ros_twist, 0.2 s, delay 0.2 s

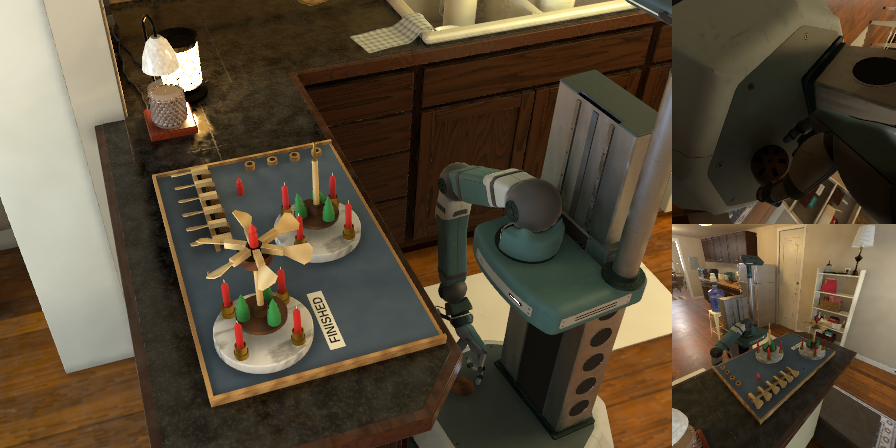R 88 -112 300, 63 57 -53, -77 48 -41, 49, tips 15 3 124, 15 91 126, 6 43 74. Base. Camera 955 994 2008, -31 -70 -65, -91 41 -1

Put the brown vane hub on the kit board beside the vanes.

twist: {linear: {x: 0.020, y: 0.021, z: -0.017}, angular: {x: 0.00, y: 0.00, z: 0.20}}
gripper: {position: 0.050}
thumb: {thumb_x: 0.000, thumb_y: 0.000, thumb_z: 0.000}
index: {index_x: 0.000, index_y: 0.000, index_z: 0.000}
middle: {middle_x: 0.000, middle_y: 0.000, middle_z: 0.000}
cmd_vel: {linear: {x: 0.000, y: 0.000}, angular: {z: 0.00}}
